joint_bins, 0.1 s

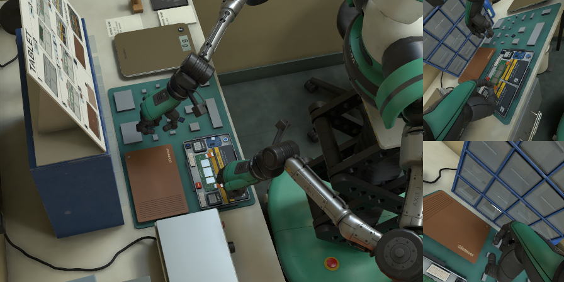R joints 66 29 -73 94 31 -71 59, 573 -44 61, 0 0 -100, 100 9 0, 9, tips 17 29 106, 18 64 108, 6 43 74, -10 41 66, -22 40 59. L joints 51 64 -69 131 41 -64 44, 391 143 42, -13 6 -99, -89 42 14, 0, tips 32 -78 94, 29 -110 121, 5 -41 64, -10 -38 59, -22 -37 55. Torso joints 228. Base. Camera 604 914 1370, -10 -57 -82, -99 15 1

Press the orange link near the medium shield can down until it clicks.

128 128 128 128 128 128 128 24 128 128 128 128 128 128 128 128 128 128 128 128 128 128 128 127 127 127 127 126 129 128 0 128 128 128 128 128 128 128 128 128 128 128 128 128 128 128 128 128 128 128
